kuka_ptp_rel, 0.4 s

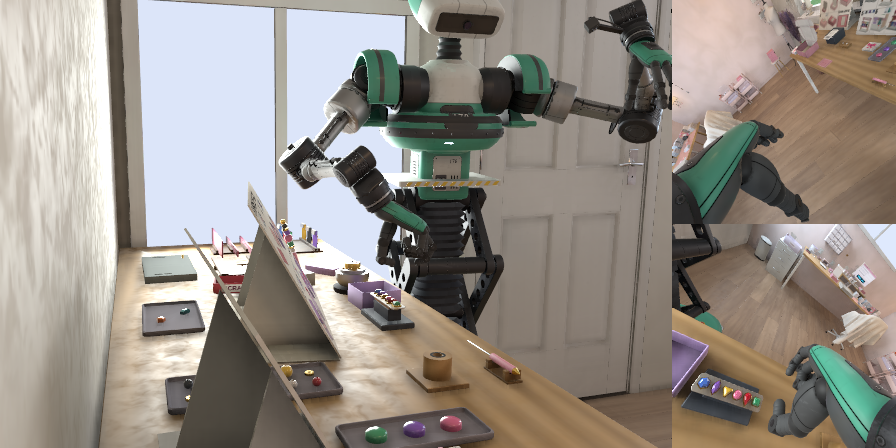R joints 34 41 -25 78 83 -86 -76, 484 -262 121, 0 0 -100, 6 100 0, 23, tips 17 20 108, 17 72 108, 6 44 72, -10 41 62, -22 39 58. L joints 55 59 -18 123 65 -106 38, 434 275 439, 0 0 -100, -100 0 0, 96, tips 15 12 123, 21 -106 124, 4 -106 125, -13 -107 122, -28 -104 102. Torso joints 341. Base. Camera 1620 -643 391, -97 21 -15, 21 98 1

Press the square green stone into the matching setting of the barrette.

R: PTP_REL {A1 0.89, A2 0.99, A3 1.00, A4 3.97, A5 -0.06, A6 -0.92, A7 5.96}
R: GRIP(25.1)
R: SET_thumb({thumb_x 0.0, thumb_y 0.6, thumb_z -1.4})
R: SET_middle({middle_x 0.0, middle_y 0.1, middle_z 1.1})
R: SET_ring({ring_x 0.0, ring_y -0.3, ring_z 2.2})
R: SET_little({little_x 0.7, little_y -0.1, little_z 1.1})
